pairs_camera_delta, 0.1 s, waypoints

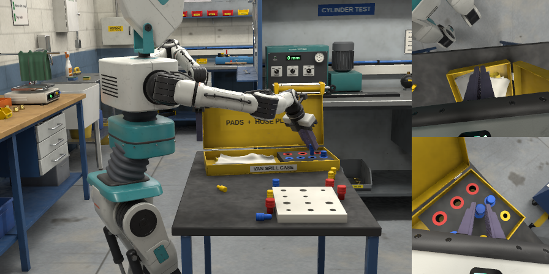R 432 35 2029, 46 71 53, 64 15 -75, 22. L -25 4 2017, 3 98 22, 1 -22 98, 3. Base. Camera 576, -3 -97 -22

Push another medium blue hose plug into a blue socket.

R: position x=+0 y=+14 z=+3 rotation rx=-0.1 ry=+0.2 rz=+0.3 grip=-22 | L: position x=+1 y=-1 z=+0 rotation rx=+0.3 ry=-0.1 rz=+0.3 grip=+4 | base forward=+1 left=+0 turn_left=+0.0
